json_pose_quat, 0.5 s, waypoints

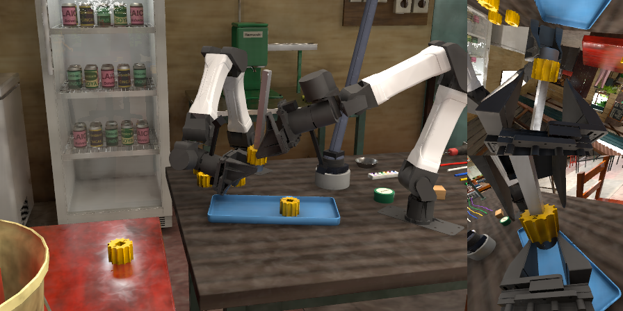R 315 -13 106, -30 93 -22, 95 29 -5, 37. L 308 9 150, 37 -85 -37, 90 42 -7, 75. Camera 1232 821 509, -68 -68 -29, -71 71 0
{"right": {"position": [0.315, -0.013, 0.106], "rotation": [0.515, -0.478, -0.618, -0.354], "gripper": 0.037}, "left": {"position": [0.308, 0.009, 0.150], "rotation": [0.458, 0.428, 0.708, -0.326], "gripper": 0.075}}

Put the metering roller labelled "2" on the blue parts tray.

{"right": {"position": [0.314, -0.013, 0.106], "rotation": [0.516, -0.474, -0.620, -0.352], "gripper": 0.027}, "left": {"position": [0.314, -0.004, 0.145]}}
